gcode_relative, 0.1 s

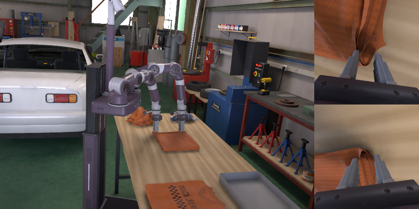R 255 229 856, 8 -18 -98, -37 91 -20, 36. L 450 301 857, 8 -19 -98, -36 91 -21, 35. Base. Camera 507 -1882 1654, -12 96 -27, 99 14 7

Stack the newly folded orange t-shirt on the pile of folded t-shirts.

T1 G91 G1 X-1.5 Y2.6 Z0.1 A0.8 B0.1 C0.0 S35.5
T2 G91 G1 X-1.1 Y2.2 Z-0.2 A0.5 B0.2 C0.0 S34.9
